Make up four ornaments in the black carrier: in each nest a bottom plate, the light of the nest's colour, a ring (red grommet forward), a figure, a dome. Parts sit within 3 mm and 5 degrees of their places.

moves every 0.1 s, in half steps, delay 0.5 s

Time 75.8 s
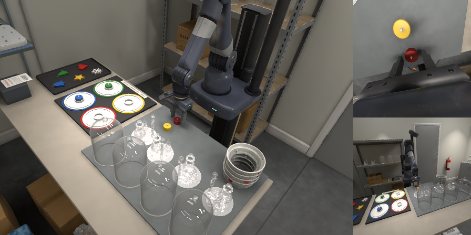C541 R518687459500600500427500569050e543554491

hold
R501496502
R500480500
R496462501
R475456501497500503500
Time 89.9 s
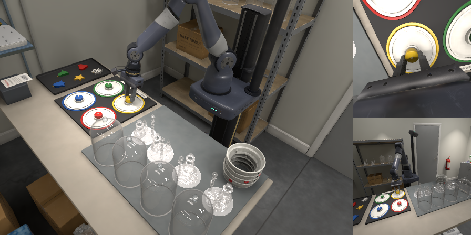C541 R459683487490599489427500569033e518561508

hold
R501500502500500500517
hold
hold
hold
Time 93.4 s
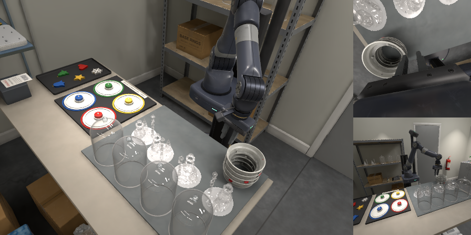C541 R563658402493599507428490568025e567559474

R539526468500500500500
R518520487
hold
hold
R498498501
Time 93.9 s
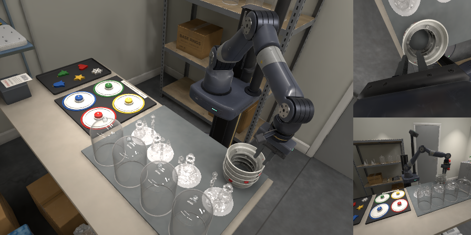C541 R589660381491599508428488568025e580576455

hold
R497500503
R495502504
R491504505
R490506506
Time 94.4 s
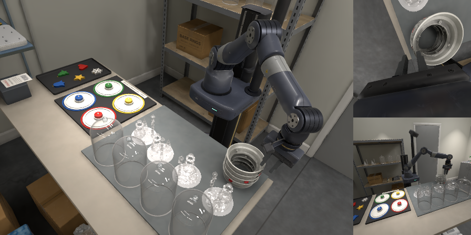C541 R592662378491599508428488568025e581579453

R491506505
R495508504
R497508503
R497510503
R497510503
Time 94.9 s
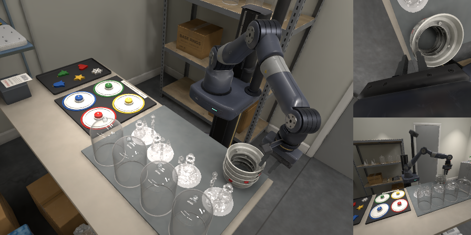C541 R590664379491599508428488568025e581579453

R497510503
R497508503
R497506503
R499502503
hold
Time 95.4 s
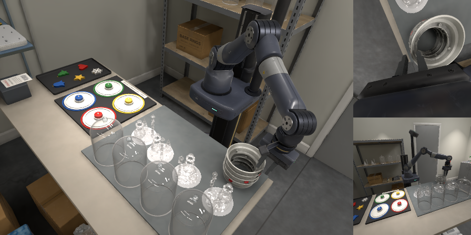C541 R589666379491599508428488568025e580579453

hold
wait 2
R500498504
hold
hold
R499498503
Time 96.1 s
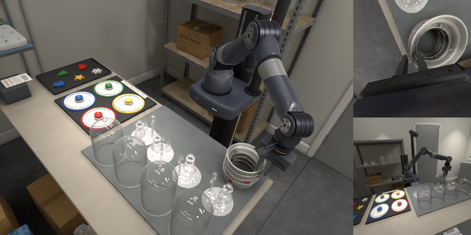C541 R589668380491599508428488568025e580579452

hold
R499498503500500500475
hold
hold
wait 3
R499494503
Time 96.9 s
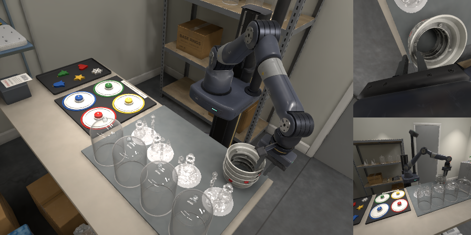C541 R589668380491599508428488568019e580579453

R497470503
R494444507496502495500
R477440524486500486500
R457452544478500476500
R442466561468500467500
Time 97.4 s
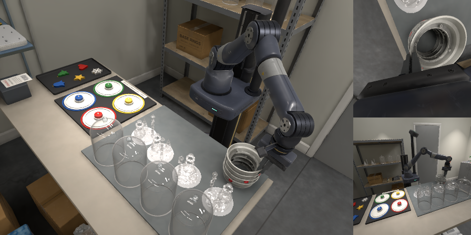C541 R589668380491599509428487568003e580579452

R436480567464500462500
R434484568466500462500
R434486568466500462500
R433484571464500462500
R434482573464500462500
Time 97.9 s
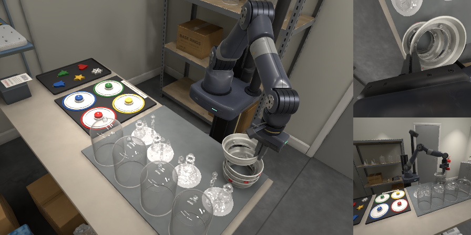C541 R580656388508599492428511568003e571562469

R437484569465498464500
R441486563465498464500
R450488554464498462500
R457492544462500461500
R467498532462500461500
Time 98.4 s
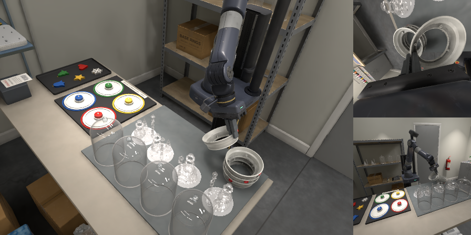C541 R564652404539585463439553559003e560552489

R478502526462498461500
R487506516462498463500
R493512509464500462500
R498516505464500462500
R499516503464500462500
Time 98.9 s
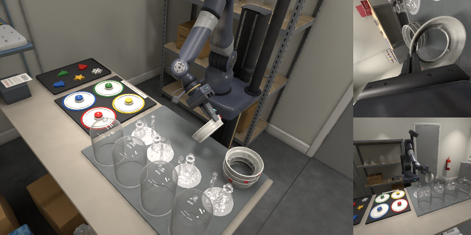C541 R549649419565544438468590531003e542554493

R499518503465500464500
R501522504469500469500
R501524504479500480500
R501524502489500489500
R498512505
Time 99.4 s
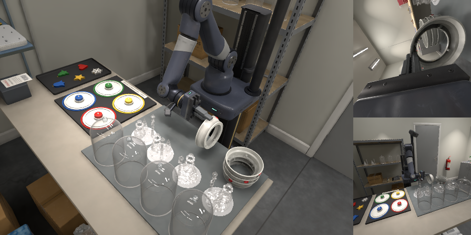C541 R546652422573501431499600501003e524568481

R495500508500498500510
R492494512506498504500
R490498512511500511519
R489504515515502518500
R487510516521500522512
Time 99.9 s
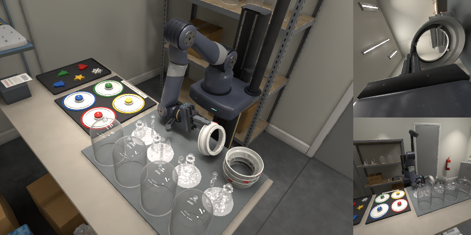C541 R546658422569473434520596481003e512590467

R487514516525500525500
R489518515525500527511
R488520513525500527500
R487524511525500527510
R489528511525500527500
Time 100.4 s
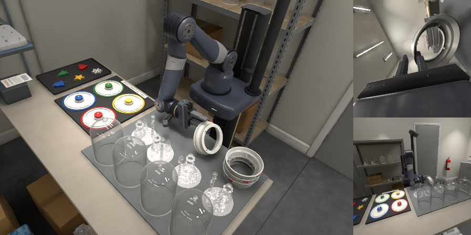C541 R543658425572486432510599490028e511585472

R492530512525500527508
R491536510525500527500
R491540510526500529500
R493540509528500528500
R493538509527500526500
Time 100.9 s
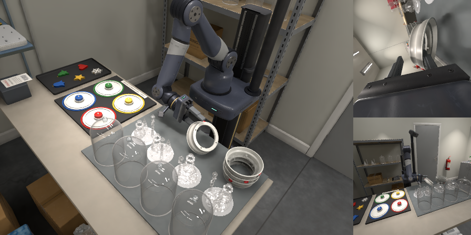C541 R540664428571520432486598514053e516573482

R493536509525500527500
R493532509525500527500
R492528507525500525500
R492524507523500526500
R491516510522500524500
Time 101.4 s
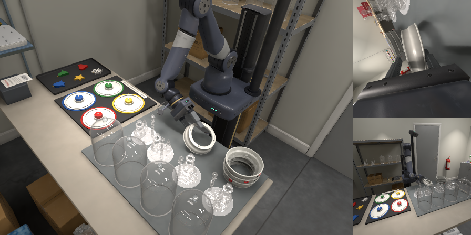C541 R537675430562552441462585536060e524566485

R489508515522500524500
R483506517522500524500
R483506517521500522500
R483506517520500518500
R483504517514500514500
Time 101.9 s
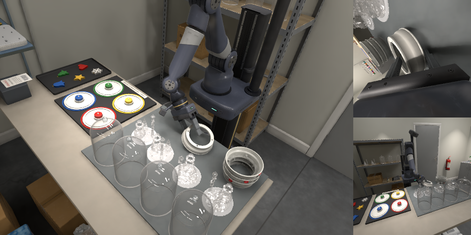C541 R535683432545579458443561554060e533561484

R483502517507500508500
R485498517
R486486514
R492476512
R496482506
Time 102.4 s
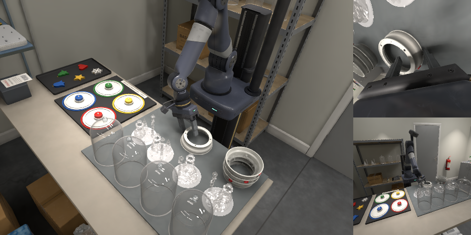C541 R530685437528592473433539564060e539558486

hold
hold
hold
hold
hold
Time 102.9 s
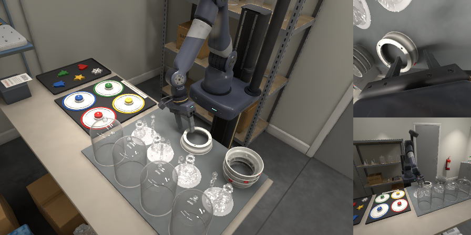C541 R527682440527593474433538564060e540556489

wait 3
R500480500507514506500
R501464497513530512500
R514460486517542515500
R526466473521550516500
R536484465527556513500
R543508460528558511500
R538522466524552508500
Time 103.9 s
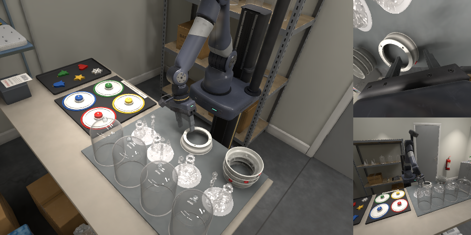C541 R527679439523594476437533570060e542555490

R526524479519540505500
R514518491511524502500
hold
R501502502
hold
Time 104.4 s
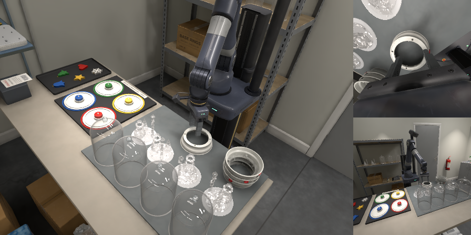C541 R536676431502600492474508596060e554553489

hold
hold
R499500503
R499506503
R501510502
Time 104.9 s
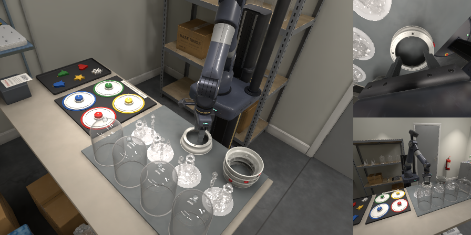C541 R539679429500600500489500599060e555556481

R501510502
R499510503
R498510501
R500510500
R501510502
R499510503
R499510503500500500520
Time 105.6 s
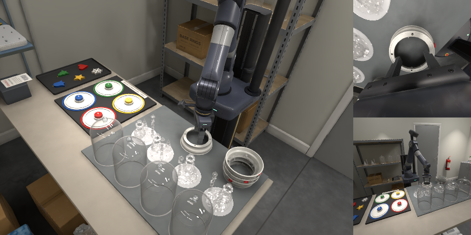C541 R539681429500600500489500599060e555557480

hold
R501498502
hold
hold
hold
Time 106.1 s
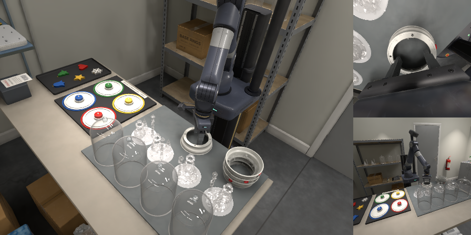C541 R539684429500600500489500599061e554558477

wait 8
R499490503
R499476503
R498456501500504500500
R495436504500508500500
R488410507500512500500
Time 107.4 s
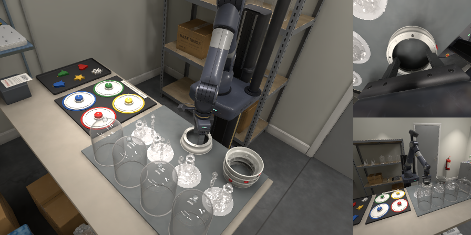C541 R539685429500600500489500599072e554558477

R476392511500516500500
R460390518500516500500
R444400526502516499500
R421418535502516499500
R404438541500518500500
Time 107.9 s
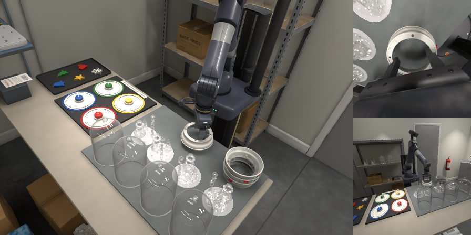C541 R538676429500600500492500600072e556555484

R395466545500518500500
R388484547500516500500
R386502550501516502500
R386514550501516502500
R386520548501516502500
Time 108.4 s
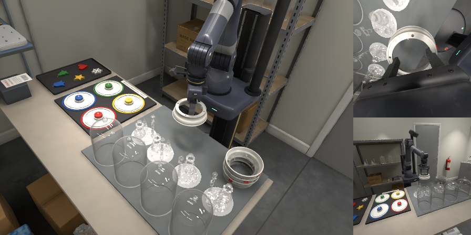C541 R525649434500600500507500600072e557549500

R386524548501516502500
R388524547500516500500
R388524547500518500500
R389524547501518502500
R390524549501516502500
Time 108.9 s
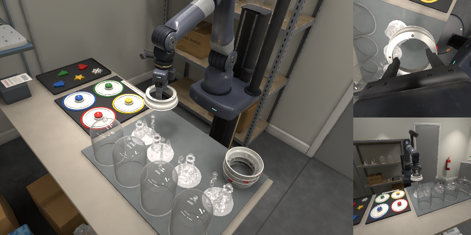C541 R493645448500600500524500597072e545551501

R388522549501516502500
R388522547501516502500
R388524547501516502500
R388526547500516500500
R390528549500518500500
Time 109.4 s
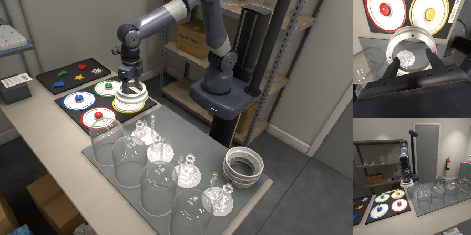C541 R465651459501600500538500593072e530557499

R394532547501518502500
R395538545501516502500
R399548543501516502500
R412560538501516502500
R430568529499514503500
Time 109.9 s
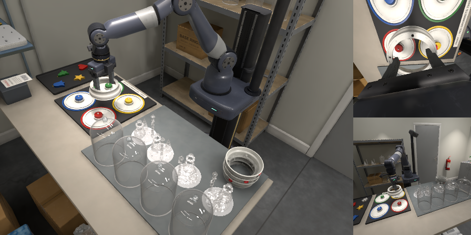C541 R434657471501600500551500586072e508571500

R458560518499512503500
R481546507501508502500
R494522502
hold
hold
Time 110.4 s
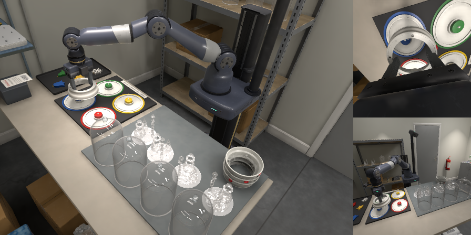C541 R406669483501600500564499576072e487599502

hold
hold
hold
hold
R504496499
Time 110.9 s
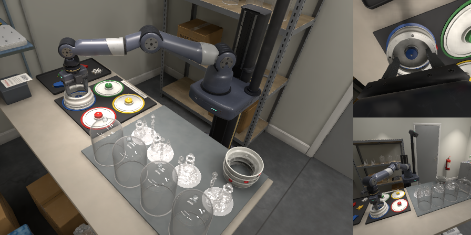C541 R400680485500600500569500572072e482612503

hold
hold
hold
hold
hold
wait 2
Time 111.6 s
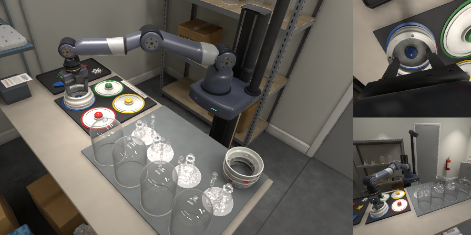C541 R400679485500600500569500572072e482612503

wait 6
R502502499
R503504497
R503508497
R502508499
R503510501
R503508501
hold
hold
hold
hold
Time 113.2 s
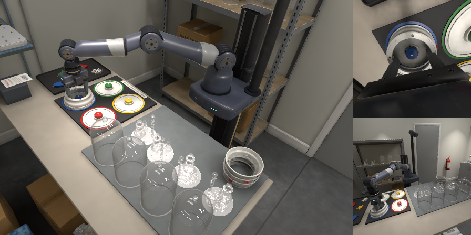C541 R400681484500600500569500573072e482613503

hold
hold
hold
hold
R503498501500500500490
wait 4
R503480501
R503456501500498500462
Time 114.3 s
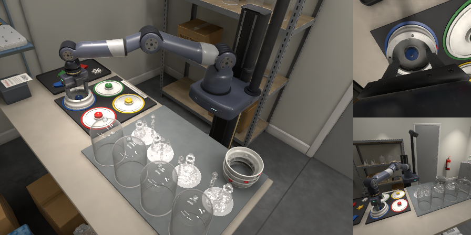C541 R400683484500600500569500572069e482613503

R506428498500492500500
R512410493500486500500
R536402482500480500500
R559400469502476499500
R582416456502476499500
R595440446501476497500
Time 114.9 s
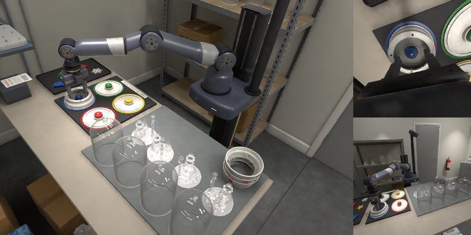C541 R400678484500600500568500573062e482611503

R606460440501476497500
R609478439502476499500
R612490440502476499500
R612498440501476497500
R612502440501476497500
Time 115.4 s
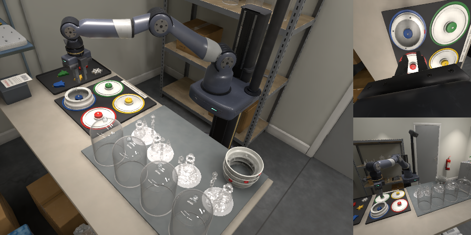C541 R412654478500600501554499584024e493589500

R611504438501476497500
R611504438502476499500
R609504439502476499500
R609502439502476499500
R609504439501478497500
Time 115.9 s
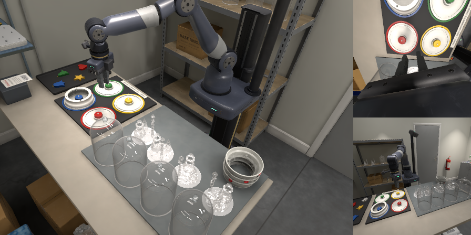C541 R442649461500600503533497594024e514568496

R611504438501476497500
R609504439502476499500
R609504439502476499500
R611504438502476499500
R610504441502476499500
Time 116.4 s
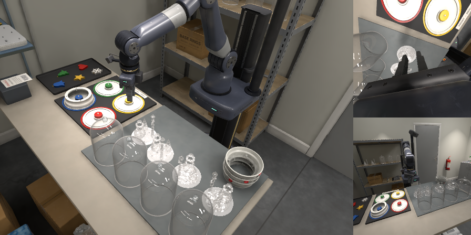C541 R475650443500600505509495599024e534558491

R607504439499476498500
R609504439499476498500
R609504439502476499500
R609504439502478499500
R609506439500476500500
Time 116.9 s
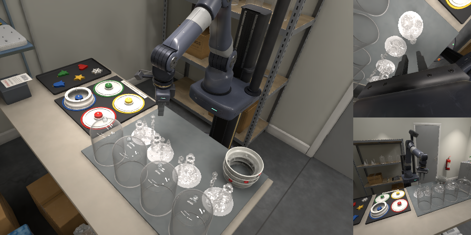C541 R505652426498600508486492599024e547556485

R609504439500476500500
R607504439502476499500
R609506439502476499500
R609510439500476500500
R607514439500476500500
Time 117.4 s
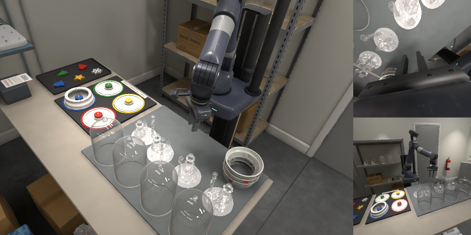C541 R532653411497600509466491594024e555557479

R606516440500476500500
R601526444500478500500
R590538450500480500500
R564544465500482500500
R536542482500486500500
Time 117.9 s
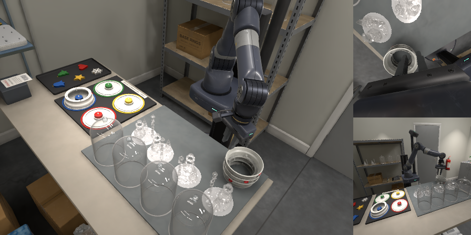C541 R563655394494599509446489583024e567564467

R510526494
hold
hold
R499498503
hold
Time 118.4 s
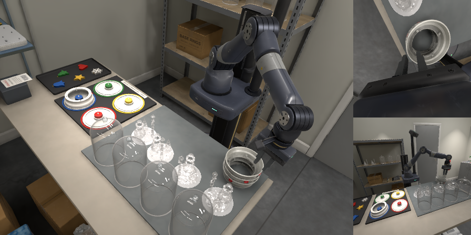C541 R588664380491599509430487570024e580578454

hold
hold
hold
R497500503
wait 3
R500500504
R500504504
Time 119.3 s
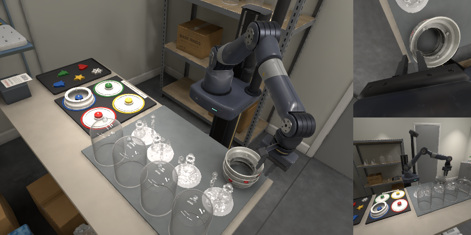C541 R589668379491599508428488568024e581580452

R500506504
R500510504
R498510505
R498510505
R499510503
R499510503
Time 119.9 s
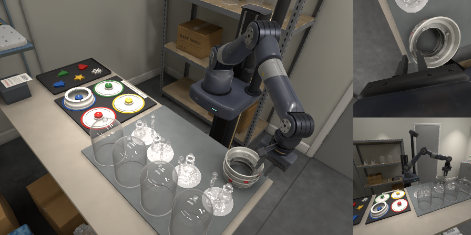C541 R589669379491599508428488569024e580579452

R499510503
R498510505
R499506503
R499502503
hold
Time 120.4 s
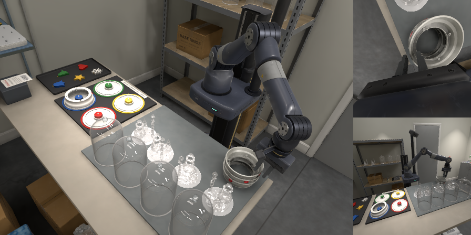C541 R589672380491599508428488569024e580580452

hold
R501498502500500500475
hold
hold
hold
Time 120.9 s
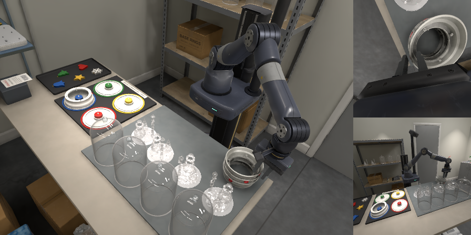C541 R589674380491599508428488569024e580581451

R499498503
R499482503499500498500
R497454503497500497500
R485438517490500491500
R465440537479500480500
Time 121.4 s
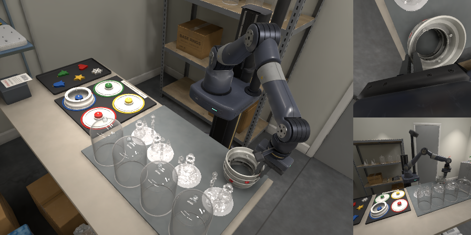C541 R589673380491599509428487568004e581581451

R446454555471500470500
R439468564467500464500
R436474567466500462500
R435476570466500462500
R433476571465500464500
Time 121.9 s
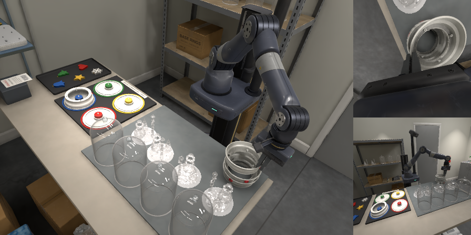C541 R587664382496600503428495569003e579575455

R431476571465500464500
R434476568464498462500
R437476565464498462500
R445478558464498462500
R454482548462498463500
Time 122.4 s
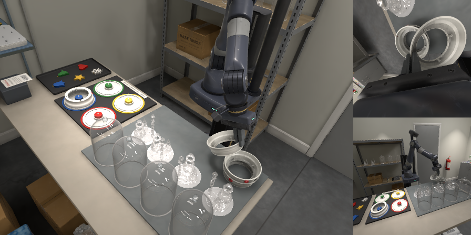C541 R569656399530591472434541563003e563555481

R465490537462500463500
R475498529463500460500
R484504519463498460500
R489508511462498461500
R496512506462500463500
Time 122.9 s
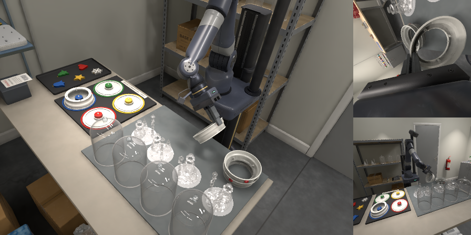C541 R552650416558561446456579542003e551551495

R500516504464500462500
R501518502465500464500
R501520502467500465500
R501524504475500475500
R501526504486500486500
